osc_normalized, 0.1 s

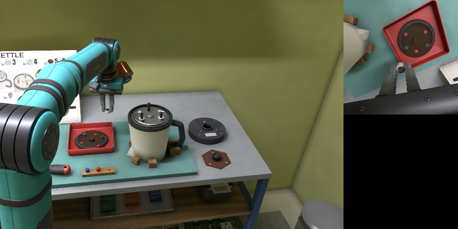R 541 -426 157, 1 0 -100, 60 80 1, 18. Base. Camera -412 10 811, 67 -51 -54, -57 -82 7

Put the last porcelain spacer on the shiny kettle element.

[-0.071, -0.064, 0.116, -0.002, 0.001, 0.045, 0.76, 0.000, 0.000, 0.000]
